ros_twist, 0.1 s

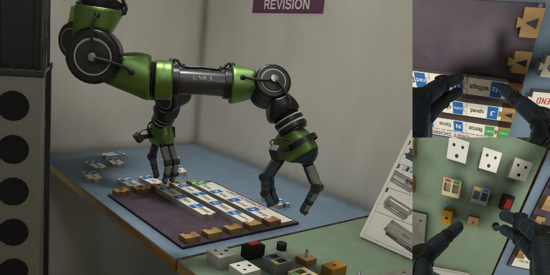R 430 -312 134, -1 0 -100, -68 73 1, 52, tips 0 -35 146, 12 34 147, -12 34 147. L 235 115 63, 8 -7 -99, -36 93 -10, 51, tips 0 35 145, 12 -33 146, -12 -34 146. Base. Camera 35 -1212 449, 23 95 -20, 97 -22 7

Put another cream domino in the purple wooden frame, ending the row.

right_twist: {linear: {x: 0.000, y: 0.000, z: 0.000}, angular: {x: 0.00, y: 0.00, z: 0.00}}
right_gripper: {position: 0.052}
right_thumb: {thumb_x: 0.000, thumb_y: 0.000, thumb_z: 0.000}
right_index: {index_x: 0.000, index_y: 0.000, index_z: 0.000}
right_middle: {middle_x: 0.000, middle_y: 0.000, middle_z: 0.000}
left_twist: {linear: {x: -0.092, y: 0.146, z: 0.000}, angular: {x: 0.23, y: 0.11, z: -1.77}}
left_gripper: {position: 0.052}
left_thumb: {thumb_x: 0.000, thumb_y: 0.000, thumb_z: 0.000}
left_index: {index_x: 0.000, index_y: 0.000, index_z: 0.000}
left_middle: {middle_x: 0.000, middle_y: 0.000, middle_z: 0.000}
cmd_vel: {linear: {x: 0.000, y: 0.000}, angular: {z: 0.00}}
